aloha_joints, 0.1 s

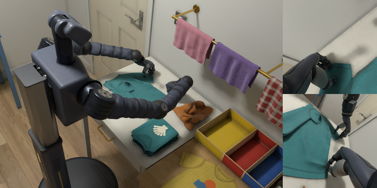R joints 59 13 -52 42 83 -68 -73, 655 -83 824, 6 0 -100, 10 99 1, 0, tips 14 38 125, 17 52 126, 6 45 63, -10 43 56, -22 42 51. L joints 57 27 -71 71 33 -56 52, 676 158 816, 0 0 -100, -100 -1 0, 37, tips 15 -21 124, 21 -73 125, 4 -73 125, -13 -74 122, -28 -76 109. Torso joints 718. Base. Camera -366 -965 2095, 48 54 -69, 78 -62 6
[0.996, 0.472, -1.245, 1.233, 0.583, -0.984, 0.899, 0.39, 0.015, -0.021, 0.124, 0.021, -0.073, 0.125, 0.004, -0.073, 0.125, -0.013, -0.074, 0.122, -0.028, -0.076, 0.109, 1.022, 0.221, -0.904, 0.728, 1.441, -1.181, -1.282, 0.00, 0.014, 0.038, 0.125, 0.017, 0.052, 0.126, 0.006, 0.045, 0.063, -0.010, 0.043, 0.056, -0.022, 0.042, 0.051, 0.718, 0.000, 0.000, 0.000]

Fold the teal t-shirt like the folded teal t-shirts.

[0.994, 0.466, -1.247, 1.219, 0.585, -0.978, 0.894, 0.39, 0.015, -0.020, 0.124, 0.021, -0.073, 0.125, 0.004, -0.073, 0.125, -0.013, -0.074, 0.122, -0.028, -0.075, 0.109, 1.027, 0.214, -0.903, 0.712, 1.442, -1.182, -1.290, 0.00, 0.021, 0.079, 0.102, 0.025, 0.014, 0.102, 0.007, 0.044, 0.063, -0.011, 0.043, 0.056, -0.022, 0.042, 0.051, 0.717, 0.000, 0.000, 0.000]
